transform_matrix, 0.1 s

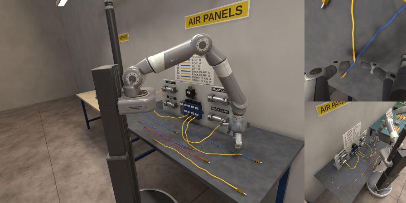R 638 -29 81, 0 0 -100, 27 96 0, 25, tips 0 -25 158, 30 125 156, 0 23 160, -30 125 157. Base. Camera 197 -926 701, -5 95 -31, 99 2 -10
matrix: -0.962 0.274 -0.001 0.638 0.274 0.962 0.000 -0.029 0.001 0.000 -1.000 0.081; gripper: 0.025; thumb: 0.000 -0.025 0.158; index: 0.030 0.125 0.156; middle: 0.000 0.023 0.160; ring: -0.030 0.125 0.157
base: 0.000 0.000 0.000

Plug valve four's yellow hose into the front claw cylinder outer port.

matrix: -0.969 0.248 -0.001 0.637 0.248 0.969 0.000 -0.030 0.001 0.000 -1.000 0.074; index: 0.030 0.126 0.156
